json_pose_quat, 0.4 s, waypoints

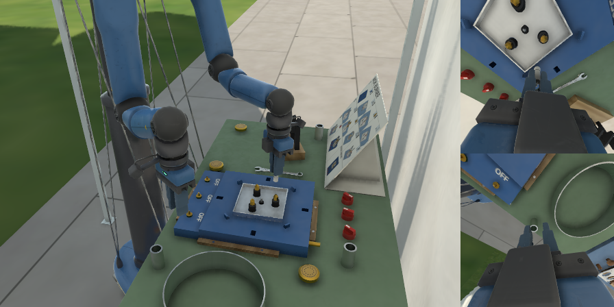R 320 -395 180, 0 0 -100, 89 -45 0, 24. L 463 -61 118, 0 1 -100, -76 66 0, 12. Base. Camera 735 -1004 768, -35 78 -52, 91 40 -1
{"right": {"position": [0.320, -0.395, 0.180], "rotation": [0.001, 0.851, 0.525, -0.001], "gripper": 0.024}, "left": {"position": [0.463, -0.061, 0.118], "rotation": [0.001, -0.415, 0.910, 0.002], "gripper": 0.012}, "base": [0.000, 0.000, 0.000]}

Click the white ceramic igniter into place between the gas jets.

{"left": {"position": [0.446, -0.140, 0.110], "rotation": [0.002, -0.344, 0.939, 0.001], "gripper": 0.000}}
